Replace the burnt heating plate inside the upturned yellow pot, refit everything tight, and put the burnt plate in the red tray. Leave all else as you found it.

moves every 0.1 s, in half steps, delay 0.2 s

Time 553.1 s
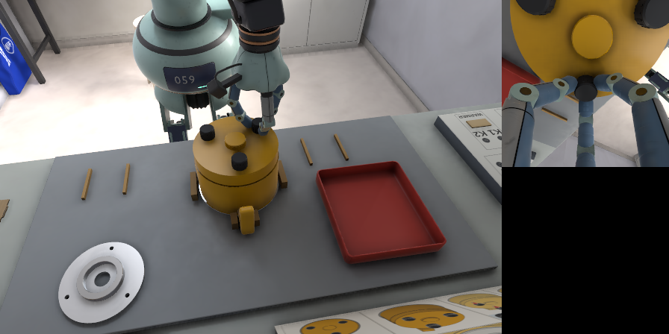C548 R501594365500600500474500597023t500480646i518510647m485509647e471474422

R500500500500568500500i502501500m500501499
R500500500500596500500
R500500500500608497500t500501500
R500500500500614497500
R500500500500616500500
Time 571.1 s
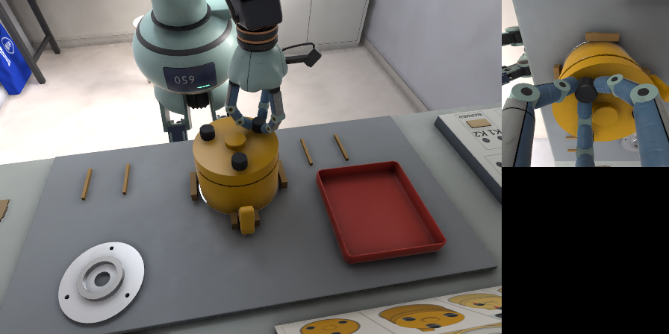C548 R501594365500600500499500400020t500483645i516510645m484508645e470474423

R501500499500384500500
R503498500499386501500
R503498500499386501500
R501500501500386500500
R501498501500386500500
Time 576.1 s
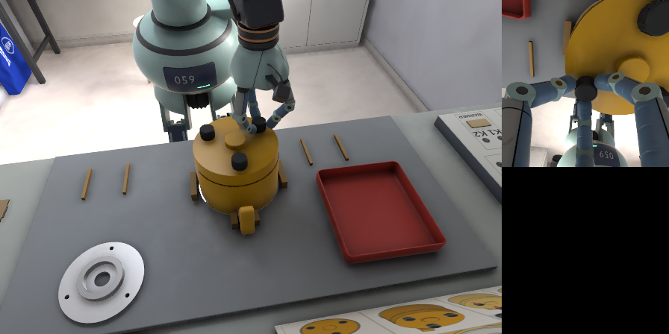C548 R501594365500600500403500524025t500479645i519510646m483509645e470474423

R500500500499500499500m502498499
hold
R500500500500500500500
Rt500502502i497499501m497502502
Rt500502501m497503502
R501500499500498500500t500503501i496498501m497503502
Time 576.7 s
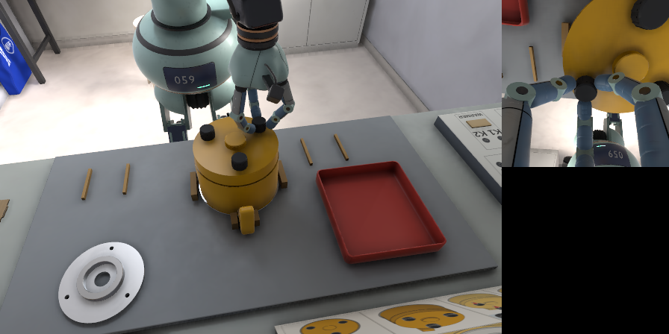C548 R501594365500600500403500525025t500480646i518510646m482509645e470474423

R500502500500496500500t500505500i500501500
R500502500500496500500t500503500
R500502500500490500500t500504498i493495497m505497498
R500502500500476500500t500506496i488492494m510494496
R499500501500446500500t500504497i491494496m506496497
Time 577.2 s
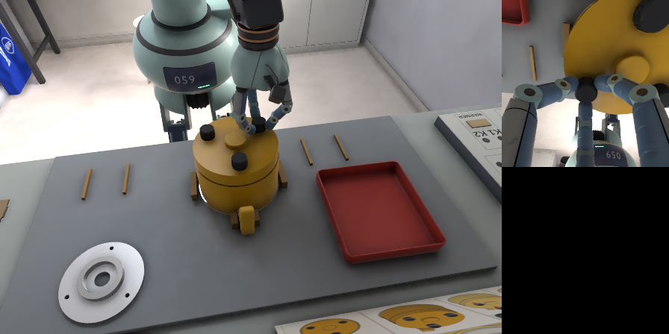C548 R501594364500600500402500518022t500483647i516510647m482510646e470474423

R500500503500416500500i492494496
R501500501500396500500t500506498i492493496m506498498
R501500501499388501500t500507497i490492495m507498497
R501500501499386501500t500508496i489491494m509497496
R500498500501386501500t500509496i488490493m510496496
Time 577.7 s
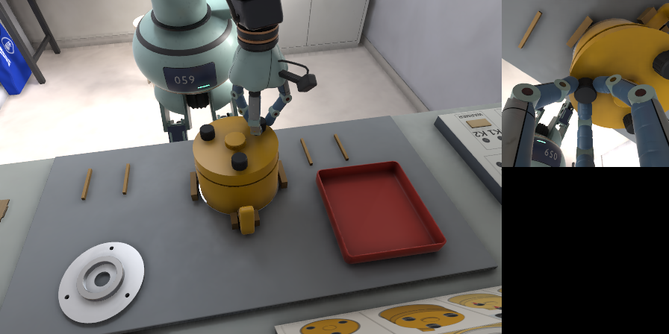C548 R501594364500600500417500444021t500483646i515510647m483509645e470474423

R500498500501384501500t500510496i487489492m511495495
R500500500500386500500
R499498501500386500500i487490493
R500498500500386500500
R500500500499384501500
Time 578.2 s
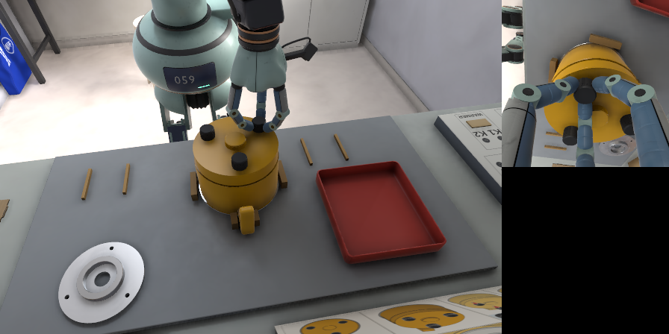C548 R501594365500600500522500402020t500483646i515509646m483509645e470474423

R499500499499386501500
R499498499500386500500
R501498499500384500500
R501500499499386501500
R501500499499384501500
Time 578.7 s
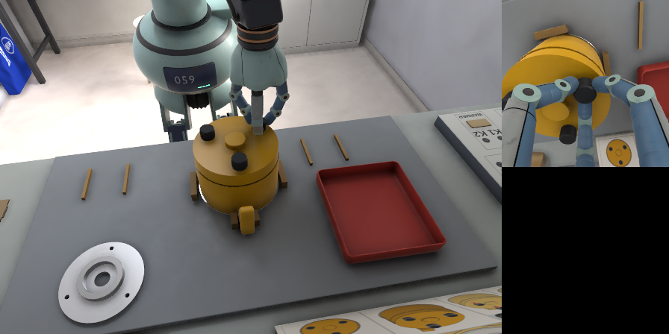C548 R501594365500600500597500474020t500483646i515509647m483509645e470474423

R501500499499384501500
R501500499499386501500i488490493
R501498499500386500500
R501500499500384500500
R501500499499384501500
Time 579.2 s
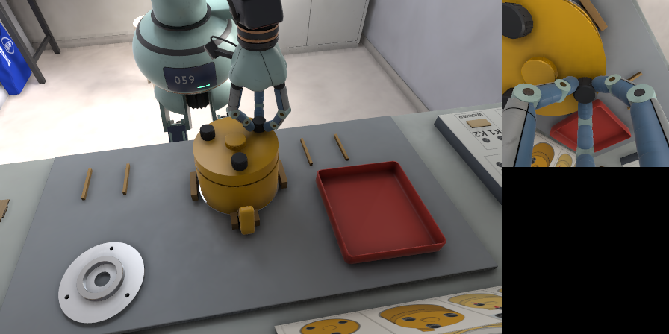C548 R501594365500600500575500566020t500483646i515508647m484509645e470474423

R501500501499386501500
R501498501500392500500
R500498500500404500500
R500494500500444500500t500511495m508494496
R501490501500480500500
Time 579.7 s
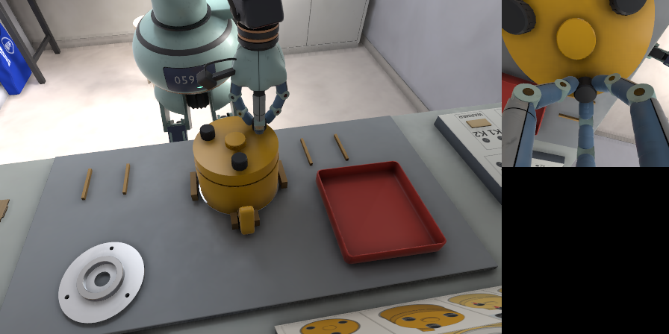C548 R501593364500600500477500597020t500483646i516508647m484510645e470474423

Rt500509496i489492494m506495497
Rt500507496i491493495m504496498
Rt500509496i489492494m506495497
Rt500508496i491493495m504496498
hold
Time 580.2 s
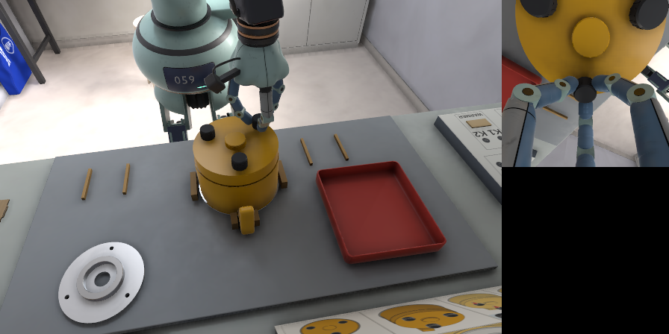C548 R501592365500600500473500596020t500482646i516508647m484510645e470473423

hold
Ri490493495
R501494499
R501488499
R500482500t501509496i489492494m506495497
R503478503500506500500t501510496i488491494m508494496
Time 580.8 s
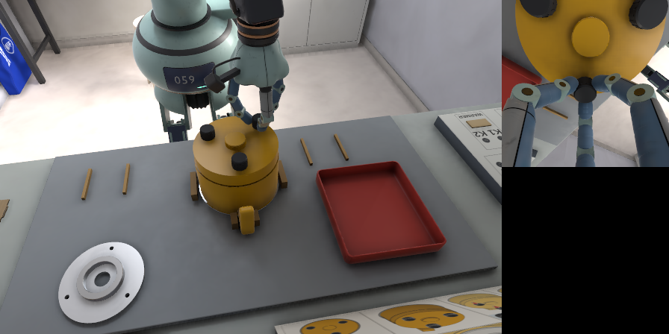C548 R501591364500600500473500596020t500482646i516508647m483510646e470473424

R515486505500528500500t501508497i491493495m505496498
R531496507500556500500
R546514512501582499500t501509496i490493495m505496497
R558528515501600499500t501510495i489492494m507495496
R562540516500606500500t501511495i488491493m509494495
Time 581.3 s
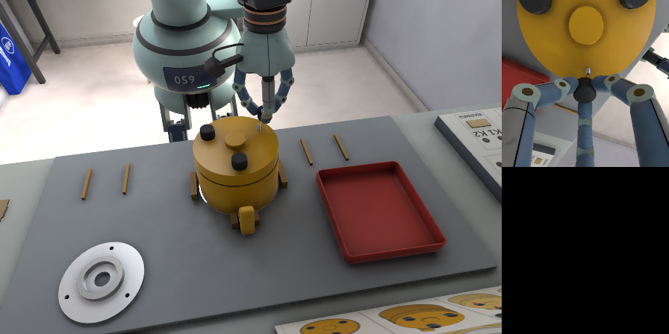C548 R506588366500600500504500600020t500482646i515508647m483509646e472473425

R565546516500608500500t501511495i488490492m510494495
R565550516500610497500t501511495
R560550515500608497500t501511495
R559554516501610499500
R558558515501610499500
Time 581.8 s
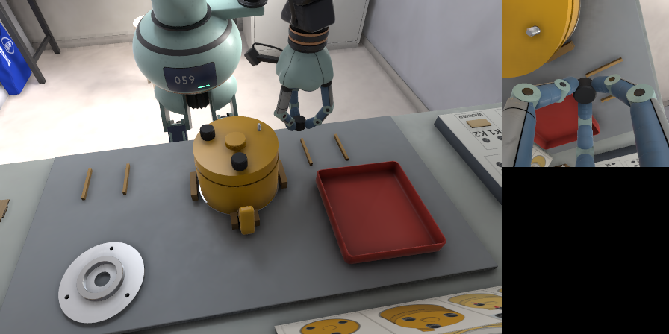C548 R525602371500600500591500541020t500483646i515508646m483509645e483480420

R549558512500610500500
R541554508499608499500
R528548507500592497500
R515540505500570497500
R506530503499538499500
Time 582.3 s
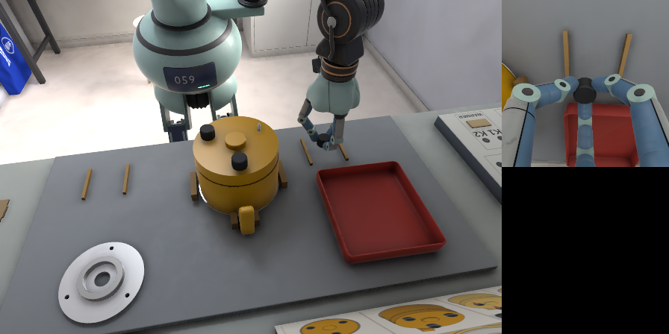C548 R537616374500600500588500452020t500483646i515508646m483509645e494491416

R501524501
R500514500500502500500t501509496i490491494m507496497
R500510500t501507497i492492496m504497498
Rt501508496
Rt501508496
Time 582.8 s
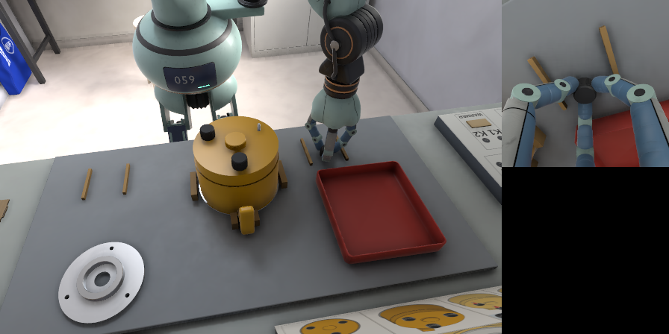C548 R538622375500600500573500432020t500483646i515508646m483509645e496494414

Rt501510496i490491494m506496497
Rt501508497i491492495m505497498
Rt501506497i493494496m504498498
Rt500502499i498498499m501499500
R500500500t500499500i501501500m499500500
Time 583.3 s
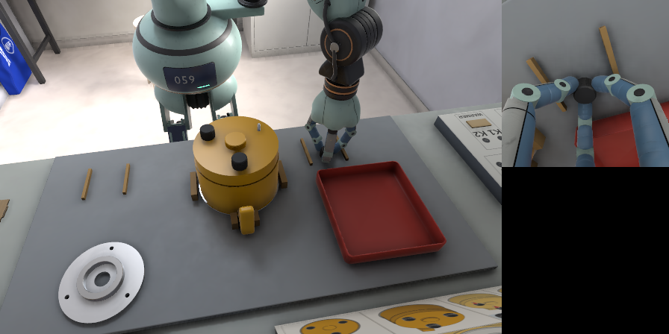C548 R538623375500600500574500432021t500482646i515508647m483510645e496494414

Rt500497500i503502500m497502500
Rt500495500i504502500m496503500
R500500500t500494500i507503500m495503501
Rt500496500i505503500m498501501
hold
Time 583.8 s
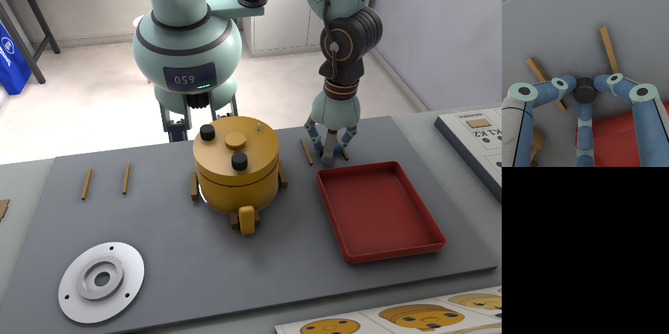C548 R538623375500600500574500432029t500478646i519510647m479512646e496494414

Ri500501500
hold
R500498500
R500494500
R500486500
R500476500
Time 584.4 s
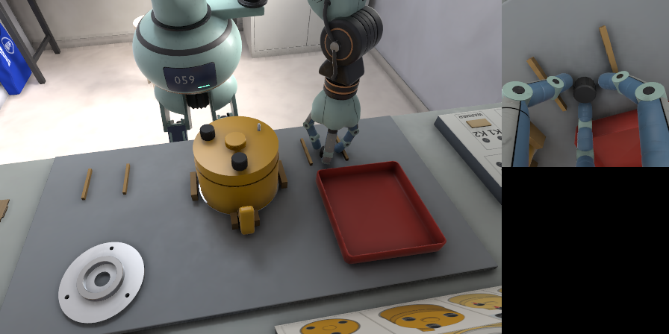C548 R538622375500600500574500432035t500475646i522513647m478512647e496494414

R500466500500504500500
R496458498500528500500
R490452495500556500500
R481444488501580499500
R471438478501598499500
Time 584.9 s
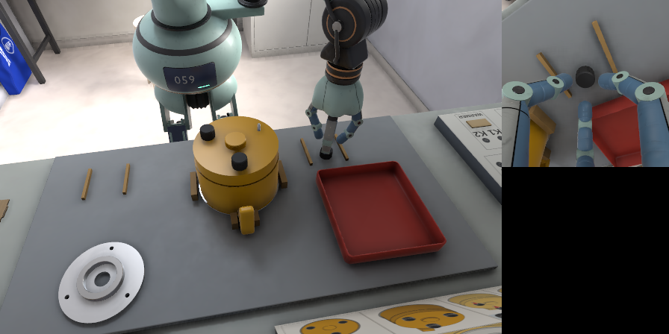C548 R537612374500600499557500418034t500475646i522513647m478512647e492488418

R459438470501606501500m500501500
R449446466501608501500
R443454460500608500500
R442458458500608500500
R438464457500610500500
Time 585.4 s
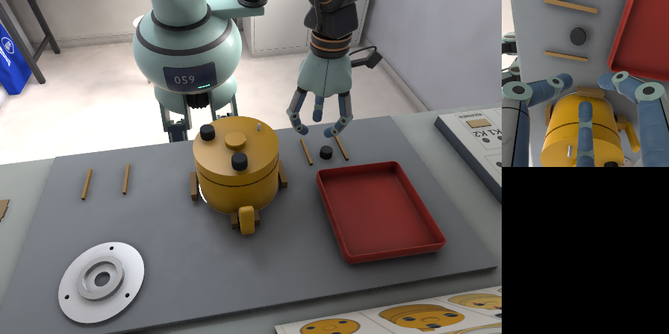C548 R524596364500600500453500412035t500475646i522513647m478513647e482480420

R436470455500608500500
R435474454500608500500
R435478454500608500500
R435482454500608500500
R438488457500606500500
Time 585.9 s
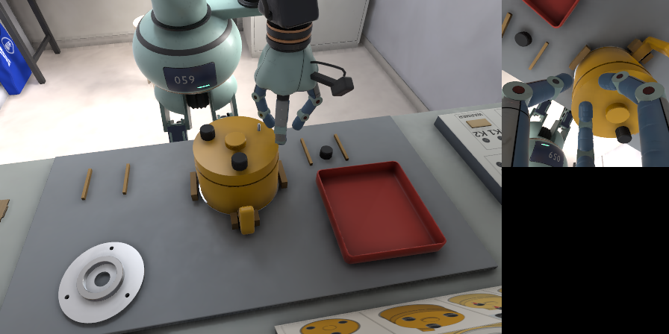C548 R506588352500600500400500495035t500475646i522513647m478513647e473478418

R443494463500608500500
R454500469500604500500
R468508478500590500500
R482512487500568500500
R492508494501538501500
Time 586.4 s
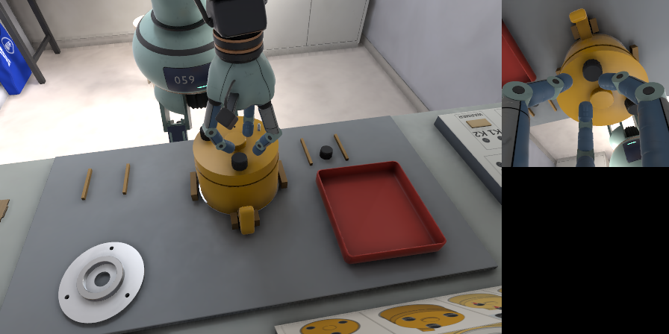C548 R494588343501600500437500578035t500475646i522513647m478513647e468480414

hold
hold
R500508500499500501500
R499518499
R499522499
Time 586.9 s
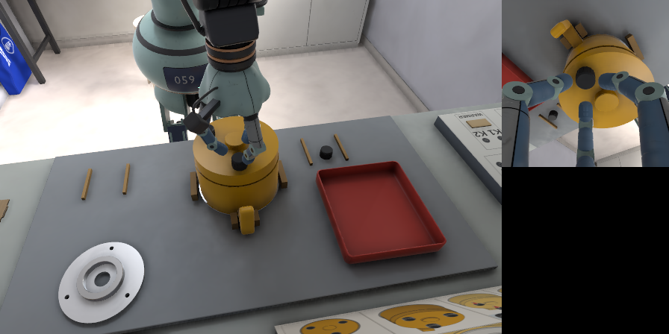C548 R493589342500600500446500584035t500475646i522513647m478513647e468481412

R500522500
R500518500
R500512500
R500506500
hold
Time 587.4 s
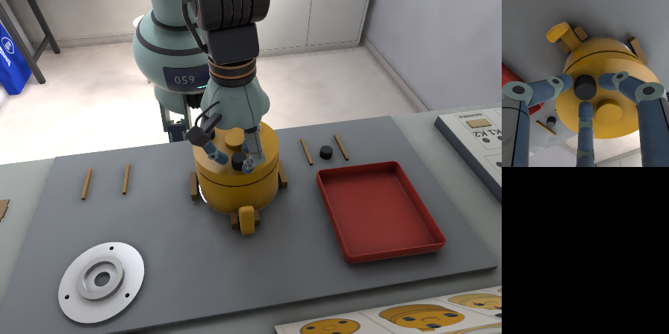C548 R493594342500600500446500584035t500475646i522513647m478513647e469483411

hold
R500500500500498500500t500504500i496497500m504497500
hold
R500500500500498500500t500504500i495497500m504497500
R500500500500496500500t500504500i495497500m505497500
R500500500500488500500t500504500i495497500
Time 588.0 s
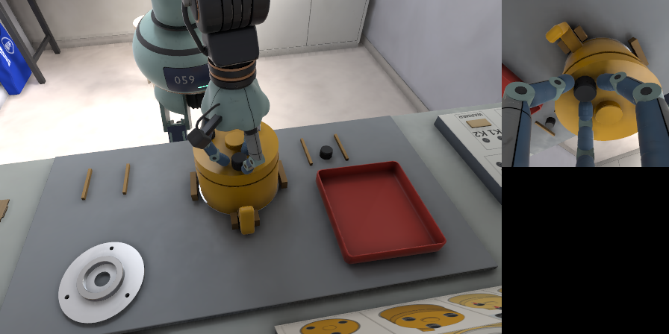C548 R493594342500600500445500583027t500478646i519511647m481511647e469483410

R500500500500476500500t500499500i499500500m505497500
R500500500500448500500t500502499i495497498m504498498
R500500500500420500500t500507497i491493495m509496495
R501500499500402500500t500511495i486489491m514494492
R501500499500394500500t500511495
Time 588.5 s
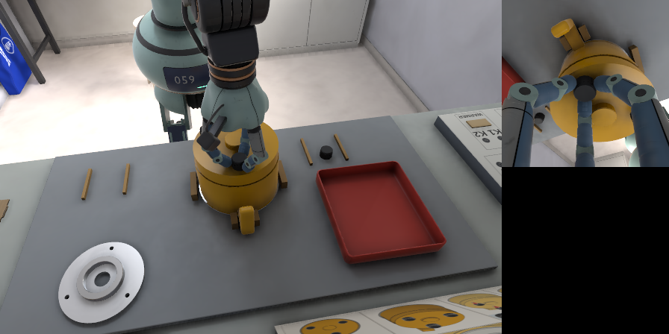C548 R493594342500600500422500563022t500480646i516511647m484508647e469483410

R500500500500392500500i487489492
R500498500500392500500t500509496
R500498500500390500500
R501498501500390500500m513495493
R501498501500392500500
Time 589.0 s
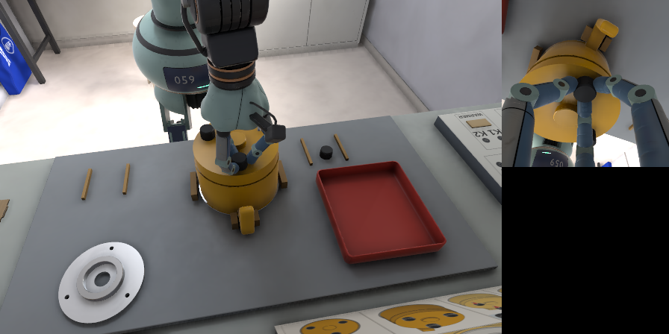C548 R493595342500600500410500457020t500481646i515510646m485508646e469483410

R501498501500390500500
R501498501500392500500i488488492
R500498500499392501500
R500498500499390501500
R501498501500390500500
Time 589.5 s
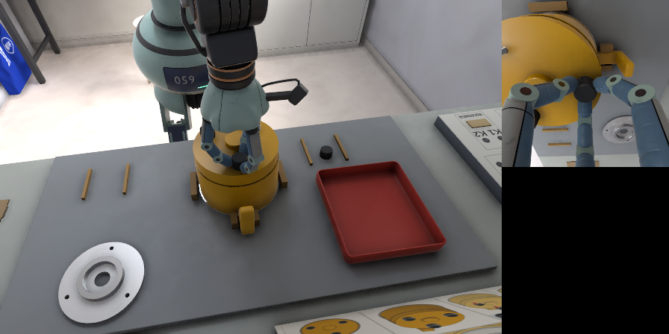C548 R493595342500600500491500400020t500481646i515509647m485508646e469483411

R501498501501390501500
R501498501500390503500
R500498503499390501500
R499498501500390500500
R499498501500390500500m514495493
